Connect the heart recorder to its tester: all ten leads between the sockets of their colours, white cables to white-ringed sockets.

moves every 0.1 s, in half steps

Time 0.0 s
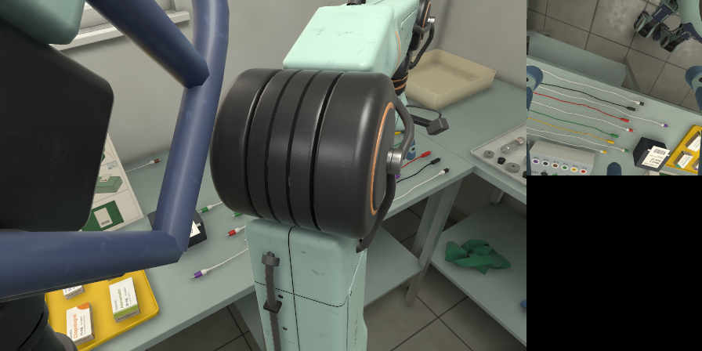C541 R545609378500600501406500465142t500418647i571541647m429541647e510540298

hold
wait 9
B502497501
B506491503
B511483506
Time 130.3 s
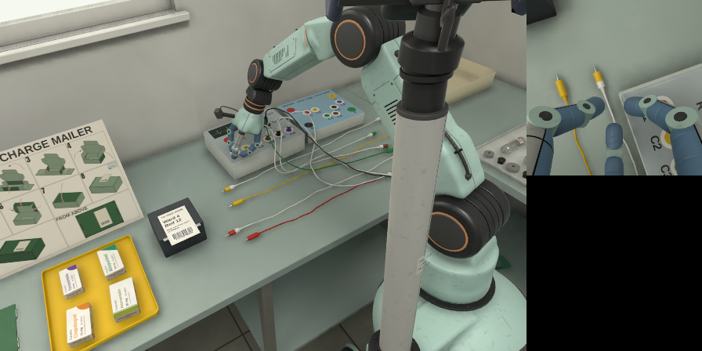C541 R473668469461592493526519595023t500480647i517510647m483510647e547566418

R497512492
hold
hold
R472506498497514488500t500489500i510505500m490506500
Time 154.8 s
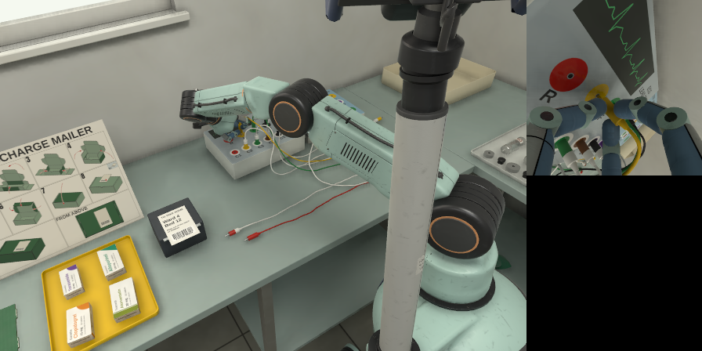C541 R472672507537569562537428558011t500483646i511502644m488503644e517605421

R500506500
R500510500
R498512500
R498514500
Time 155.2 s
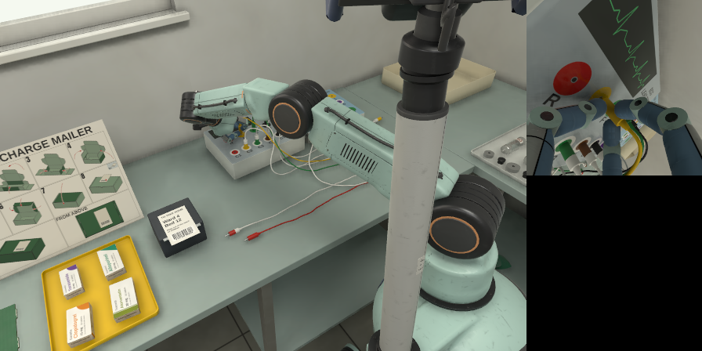C541 R472673507537569562537428558011t500483646i510503644m488504644e517605421

hold
hold
R500506500
hold
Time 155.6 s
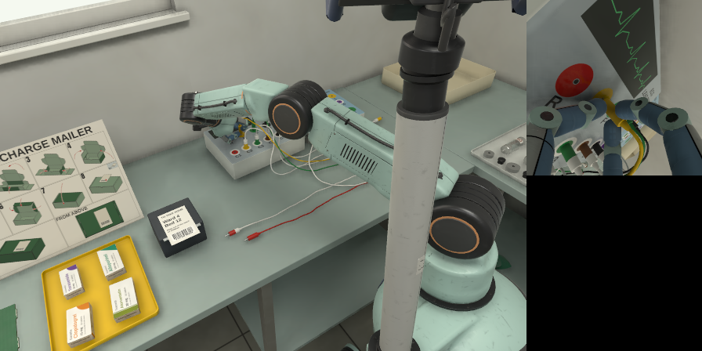C541 R471673507537569562537428558011t500483646i510504644m488505644e516606421

Ri489498495m510498495
R500504502i496499498m504499498
R500500502498500502500t500499500i501500500m499500500
R502494504487500511500t500498500i502501500m498501500
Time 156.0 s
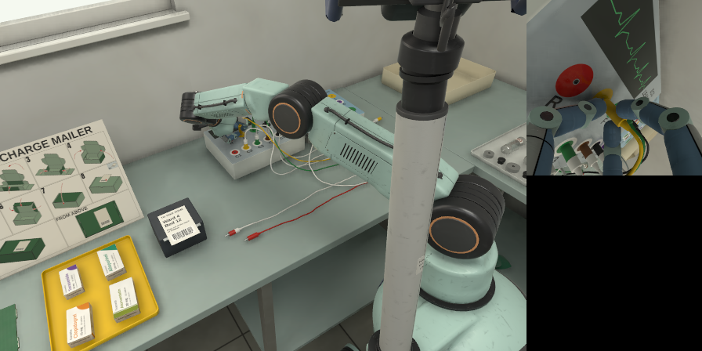C541 R471673507537570562538428559013t500483646i511504645m487505645e517605421

R506490504473498520500m499501500
R506486506466498525500
R504484506464498527500
R504486504464498527500
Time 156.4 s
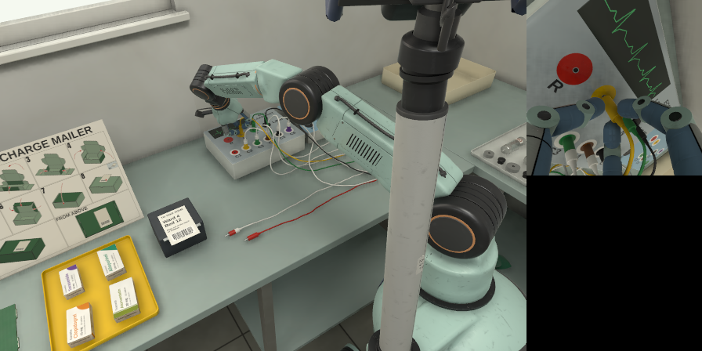C541 R472671508523587544547450573016t500481646i513505645m485506645e523600425

R504484504466500527500
R504486506466500527500
R504488506468498525500i503503501m499502501
R504492504479498516500i504504501m498504501
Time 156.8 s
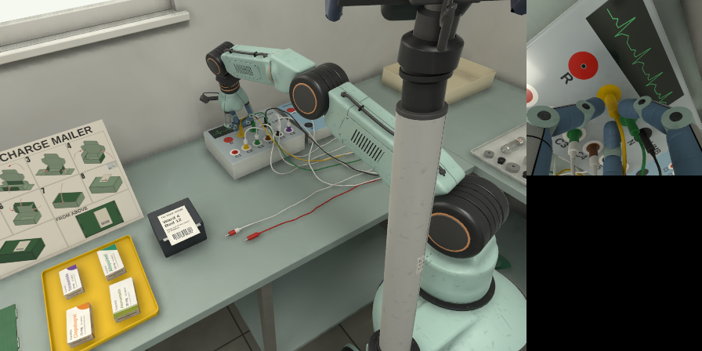C541 R472668508504598519553482583017t500481646i514506645m486506645e528601432

R502496500m497505502
Ri502502501m496505502
Ri501501501m496504502
Ri501501501
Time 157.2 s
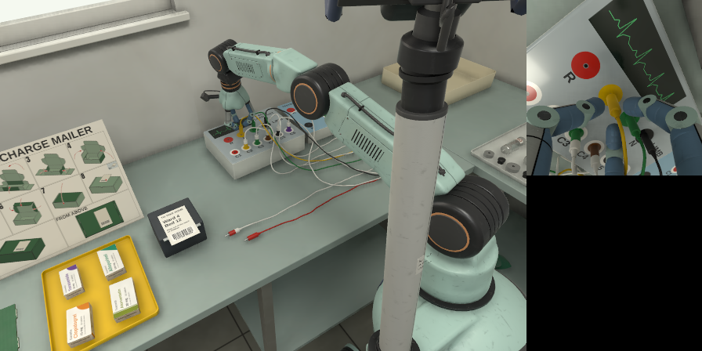C541 R472668508503598518553483583023t500481646i517509646m483510647e529602433

hold
R502500500
R502502502
hold
hold
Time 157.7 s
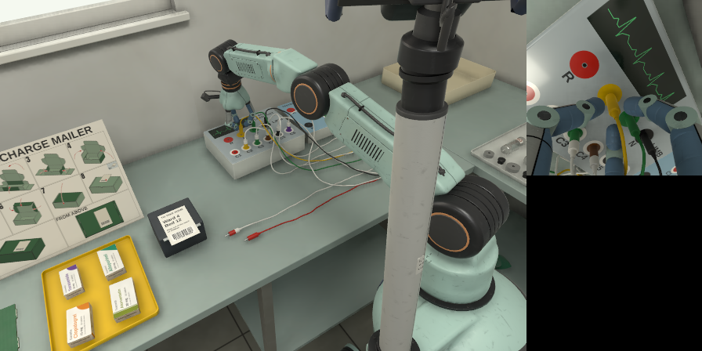C541 R472668508503598518553483583024t500481646i517509647m482511647e529602433

Rm500501500
hold
R502498500t500504501i496498500m505497500
R502494500498500500500
Rt500505500i495498500m505497500
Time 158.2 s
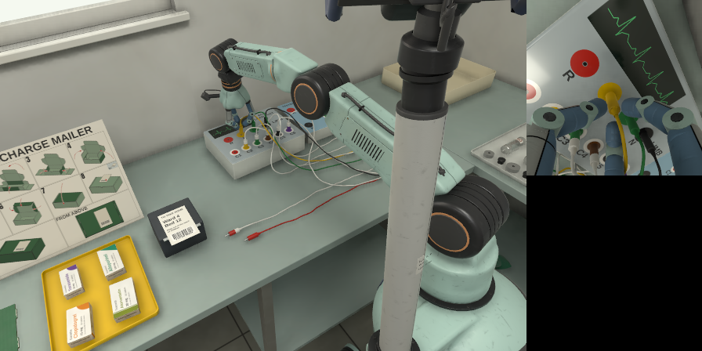C541 R473668508503598517553484583018t500483647i515508647m485509647e529602433

Rt500506500i495498500m505497500
Rt500506500i496497500m505497500
Rt500505500i495497500m505497500
R500502500t500506500i495497500m506497500
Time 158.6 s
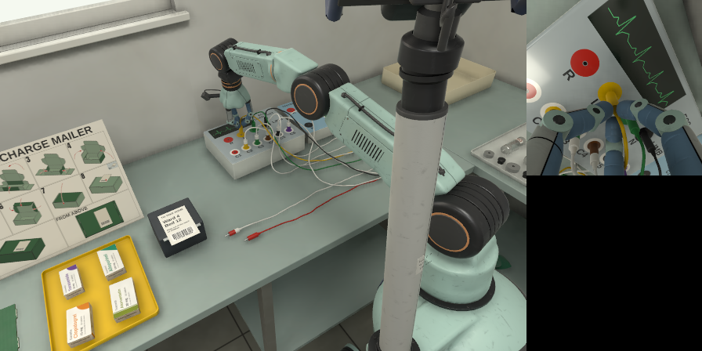C541 R473667508503598517553484583006t500490647i510506647m490506647e529602433

R500508500t500506500i495497500m506497500
R500516500t500506500i499499500m502499499
R500520500t500503499i496498498m505498498
R500524500t500505497i490495495m510494495
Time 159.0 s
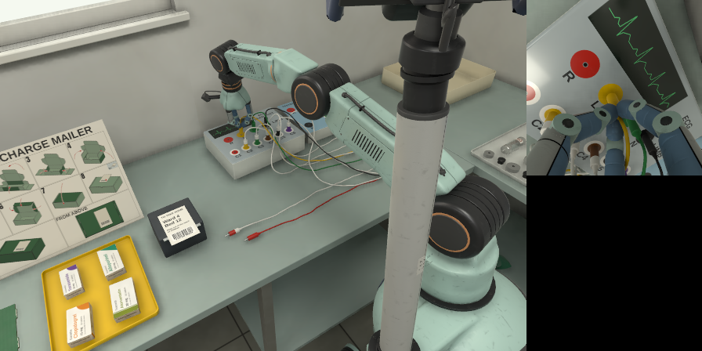C541 R473669508503598518553484583001t500496647i510505648m492506648e529602433

R500528502t500507496i486492492m514491492
R500532502t500508495i484491491m515490491
R500532502m515491491
R500532502
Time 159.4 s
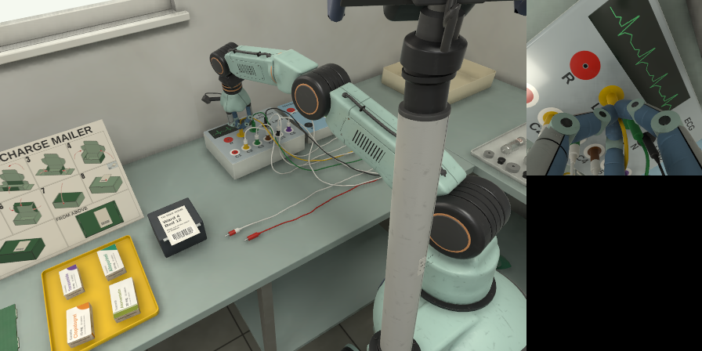C541 R473670508502598518553483583000t500497646i509503648m493504647e529602433

hold
R500532502
hold
hold
R500524502t500506497i487495493m512493493
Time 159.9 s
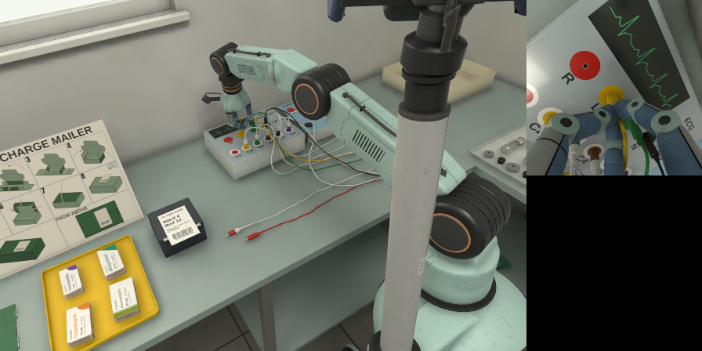C541 R473670508503598518553483583000t500496646i509503647m493504647e529602433

R500514502i488495494m511494494
R500504502t500505498i489496495m510494495
R500496502t500504498i490497495
R502494502i490497496m509495496
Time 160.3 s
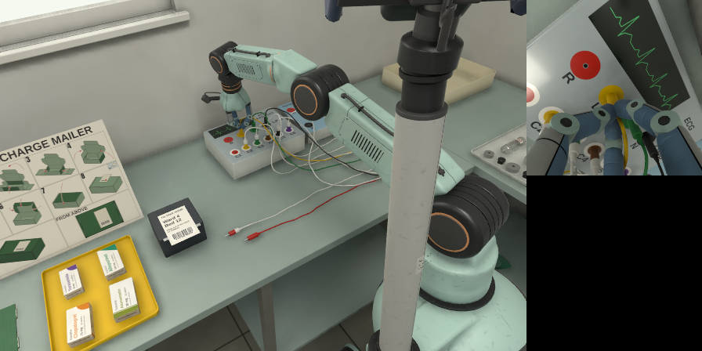C541 R473670508503598517553484583000t500495646i509503648m492503648e529603433

Rt500504498i492498496m508496496
Ri491497496
hold
Rt500504498i491498496
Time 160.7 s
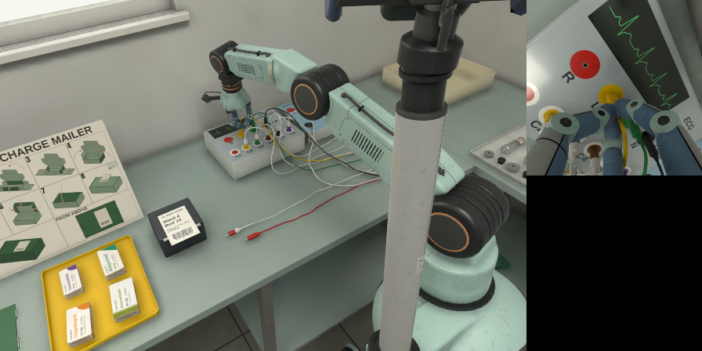C541 R473669508503599517553484583000t500495647i509503648m492503648e529603433

R500496500t500500499i495500497m504499497
R500492500t500492500i502504498m497504498
R500478500500500502500t500487500i507507499m492507499
R502462496498502502500t500487500i508507499m491507499
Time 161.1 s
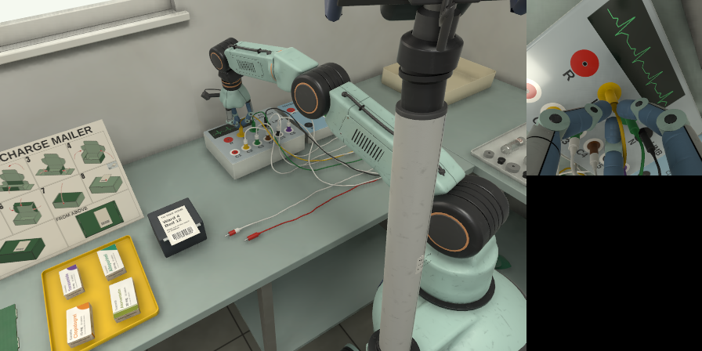C541 R473666508502599517553485583011t500486647i512507647m489506646e530602433

R506450475492504507500t500492500m491507500
R510444451487508513500i503502500m493505500
R518452418479512518500m497503500
R521472390474514522500m500500501
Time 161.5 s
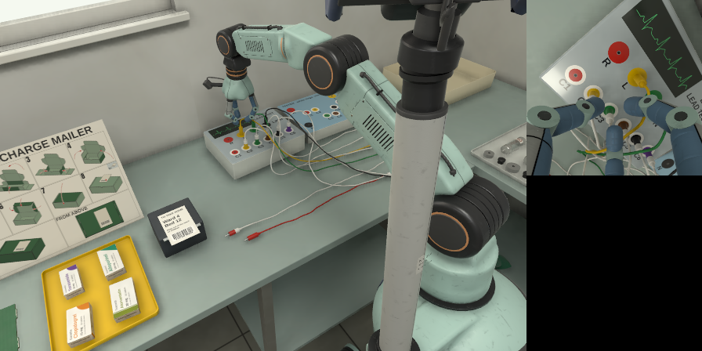C541 R475656497495600508559497581025t500480647i517510647m481511646e536585428

R523494380472514526500m502498500
R522510376470516526500m502498500
R522522376468516527500
R523532378468516527500
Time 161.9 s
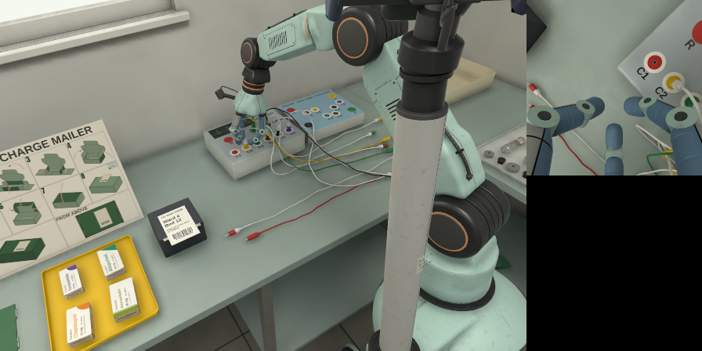C541 R480658467473595487566528570023t500480647i517510647m483510646e548565417

R521538382468516527500
R521544384468516527500
R520550390470516526500
R518558400472514524500
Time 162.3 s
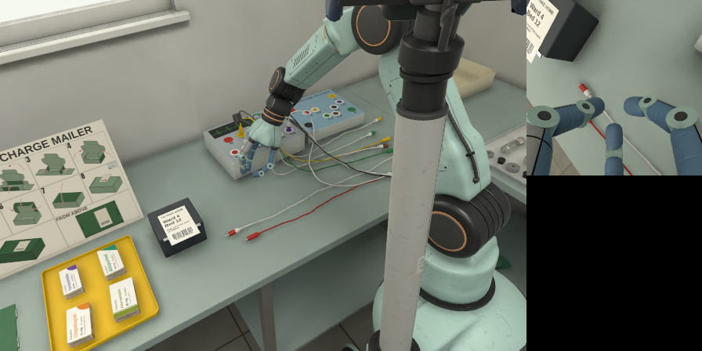C541 R484667443453584472565555553023t500480647i517510647m483510646e554557411

R515566411476512522500
R512570425479512518500
R512566443481510516500
R507556461487508511500
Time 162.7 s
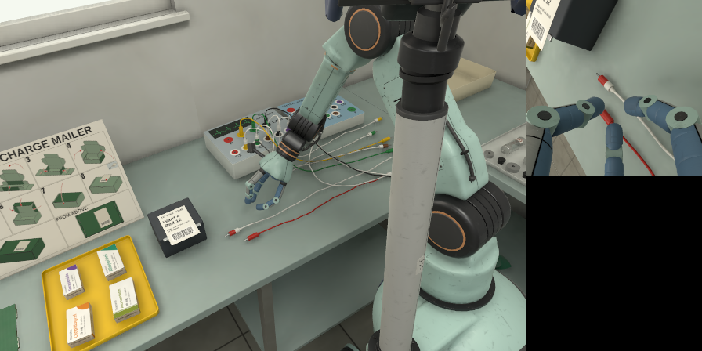C541 R487682428440572465561569538023t500480647i517510647m483510646e552561415

R503532482492504507500
R501510492
hold
R500500500
hold
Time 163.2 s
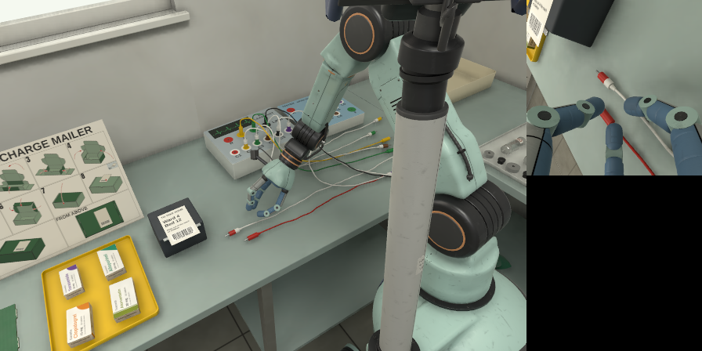C541 R487684426439570464560571536023t500480647i517510647m483510646e551563417

hold
R498500500
hold
hold
hold
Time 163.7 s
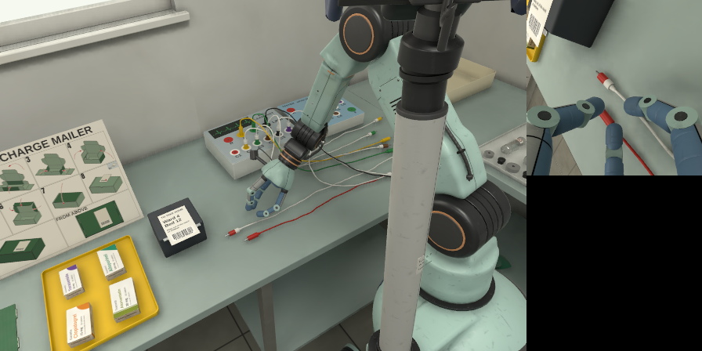C541 R487684426439570464560571536023t500480647i517510647m483510646e551563417

R481508487500496500500t500502499i497498499m503499499
R462518477500494498500t500507497i491495496m509495496
R456522473500492498500t500503499i496498498m504498498
R458522473502492500500t500507497i491495495m509495495
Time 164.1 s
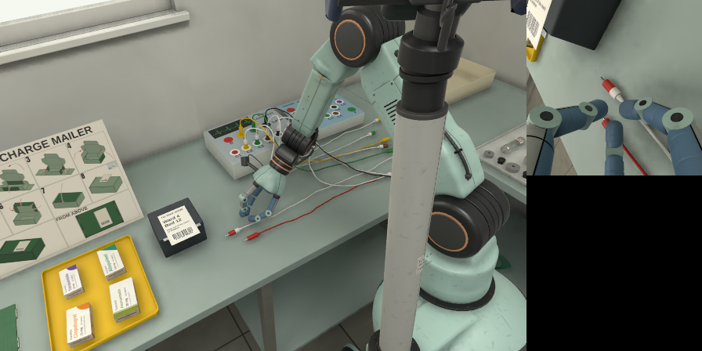C541 R480687422441571461559571539012t500485645i511507644m489507644e546566417

R462522477502494500500t500499501i500500501m499500501
R468524480500496500500t500503499i495497498m505497498
R479522488t500495503i507504504m493504504
R492520495m494503503
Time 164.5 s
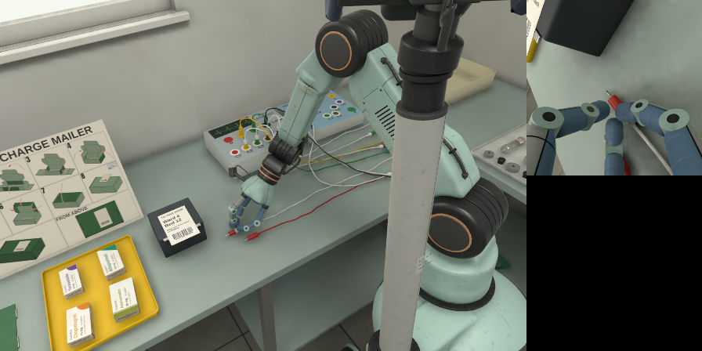C541 R473692418443571459558570541007t500486645i509505644m491505643e540570417

R498518498500500500500t500496502
R500518500
R500512500
Rm499503502
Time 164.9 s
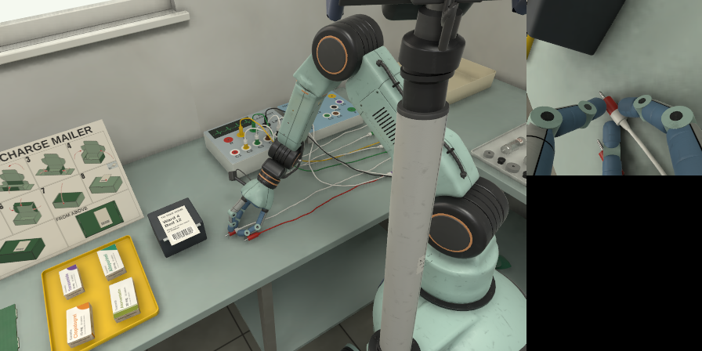C541 R473695418443571459558570541016t500482647i514505645m485505645e539572419

Ri502505502m499505502
Ri502506502m499506502
Ri488497498m511498499
Ri482494492m518494492
Ri484495492m516495492
Ri486498493m514498493
